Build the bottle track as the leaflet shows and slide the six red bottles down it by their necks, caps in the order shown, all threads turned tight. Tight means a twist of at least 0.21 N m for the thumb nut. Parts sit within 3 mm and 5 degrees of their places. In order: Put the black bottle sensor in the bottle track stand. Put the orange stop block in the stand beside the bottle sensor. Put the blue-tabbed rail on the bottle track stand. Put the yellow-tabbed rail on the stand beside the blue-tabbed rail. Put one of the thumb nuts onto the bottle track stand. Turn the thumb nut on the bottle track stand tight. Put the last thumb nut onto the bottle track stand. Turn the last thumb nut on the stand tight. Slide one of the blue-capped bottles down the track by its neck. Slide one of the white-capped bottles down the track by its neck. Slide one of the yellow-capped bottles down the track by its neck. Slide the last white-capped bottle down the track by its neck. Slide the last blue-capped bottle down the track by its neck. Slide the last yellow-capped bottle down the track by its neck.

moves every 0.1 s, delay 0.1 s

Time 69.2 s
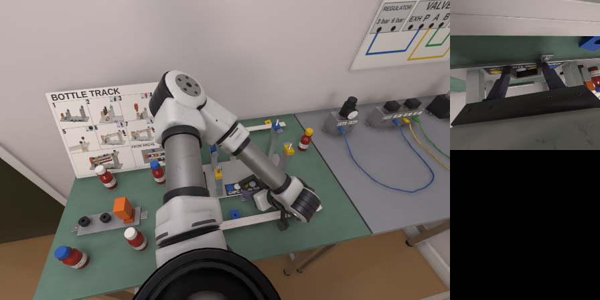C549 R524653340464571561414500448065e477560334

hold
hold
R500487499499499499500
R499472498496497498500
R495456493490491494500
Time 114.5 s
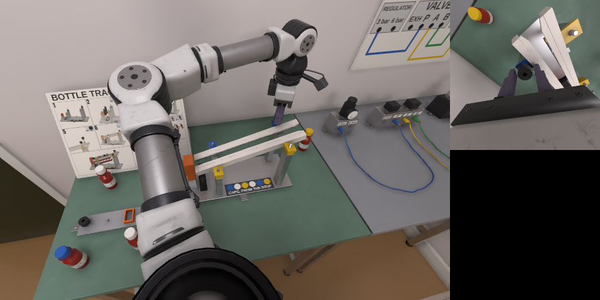C549 R541605373500600500495500400036e464552328

R500500500500440500500
R500500500500440500500
R500500500499440500500e501493498
R500500500499440500500e500505502
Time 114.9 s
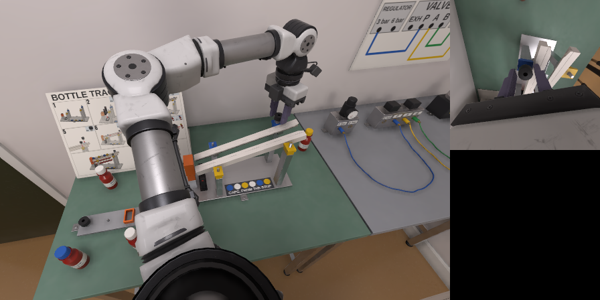C549 R541605373500600500565500424036e464548326

R500500500500440500500e499506502
R501500500500440500500
R500499500500440500500e500500500
R500500500499440500500
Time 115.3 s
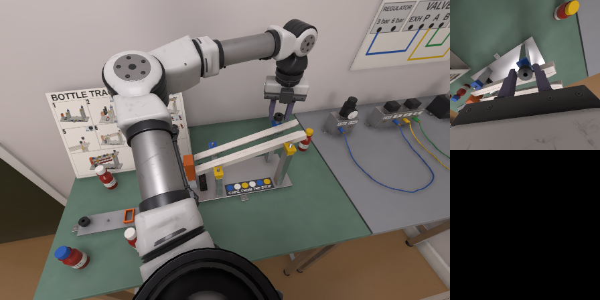C549 R541605373500600500600500499036e464548326

R500501500499440500500e500498499
R500500500500452500479e501498500
R500500499500475500500
R500500500
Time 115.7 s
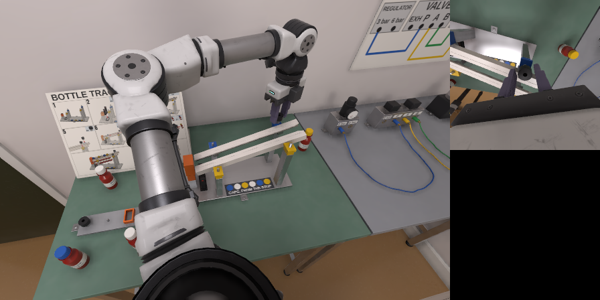C549 R541605373500600500575500566036e464547326

hold
hold
hold
R500500500500513500500
R500500500500536500500
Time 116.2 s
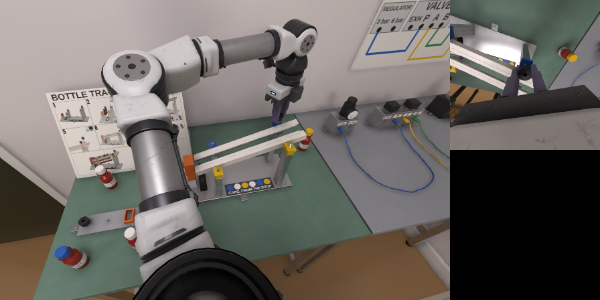C549 R541605373500600500574500568025e464548326

R500500500500554500500
R500500500501560500500
R499500500501561500500
R499500500501561500500
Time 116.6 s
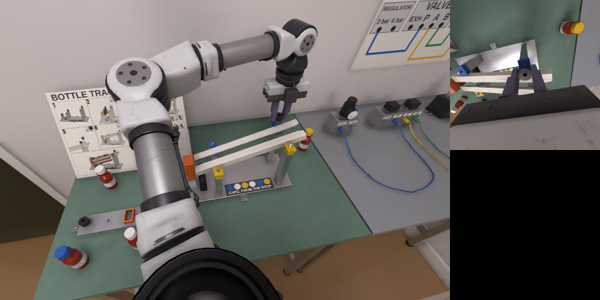C549 R541605373500600500600500509025e464552327

R499500500501561500500
R499500500501561499500
R499500500501561499500
R499500500501561499500
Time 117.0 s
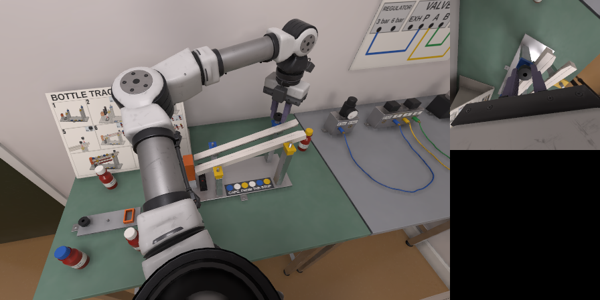C549 R541605373500600499571500430025e464556329

R499500500501561499500
R499500500501561500500
R499500500501561500500
R499500500501561500500
